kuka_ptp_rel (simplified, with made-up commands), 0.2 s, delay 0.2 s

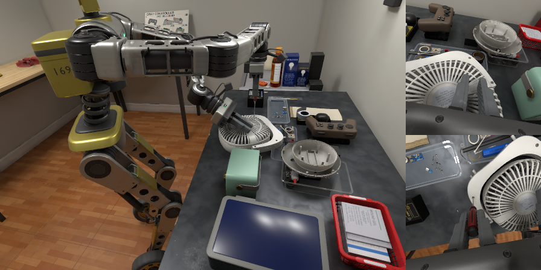R joints 84 13 -86 63 -96 91 77, 539 -64 903, -1 0 -100, -46 -89 1, 14. L joints 73 -4 -111 87 7 -55 -86, 454 -196 840, 69 -52 -51, -61 -80 -1, 16. Torso joints 391. Base. Camera 184 -796 1271, 15 81 -57, 97 -24 -8

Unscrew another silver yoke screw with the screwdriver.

R: PTP_REL {A1 0.31, A2 0.31, A3 -0.62, A4 0.68, A5 0.15, A6 -0.56, A7 -25.18}
R: GRIP(0.5)
